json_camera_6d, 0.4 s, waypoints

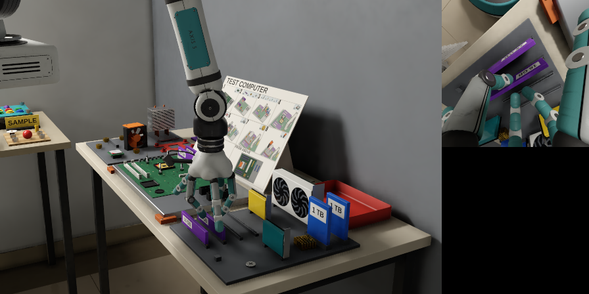R -23 147 1205, 0 96 29, 88 -13 45, 23, tips 0 -20 147, 113 -36 129, 11 16 146, -11 16 147, -111 -36 131. Base. Camera 555, 0 -96 -29
{"arm": {"position": [-0.023, 0.147, 1.205], "rotation": [-0.466, -0.262, 0.845, 0.885, -0.134, 0.447], "gripper": 0.023, "thumb": [0.000, -0.020, 0.147], "index": [0.113, -0.036, 0.129], "middle": [0.011, 0.016, 0.146], "ring": [-0.011, 0.016, 0.147], "little": [-0.111, -0.036, 0.131]}, "base": [0.000, 0.000, 0.000]}

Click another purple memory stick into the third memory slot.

{"arm": {"position": [-0.024, 0.150, 1.207], "rotation": [-0.467, -0.261, 0.845, 0.885, -0.141, 0.445], "gripper": 0.018, "thumb": [0.000, -0.016, 0.147], "index": [0.112, -0.036, 0.130], "middle": [0.009, 0.013, 0.146], "ring": [-0.009, 0.013, 0.147], "little": [-0.113, -0.036, 0.129]}, "base": [0.000, 0.000, 0.000]}
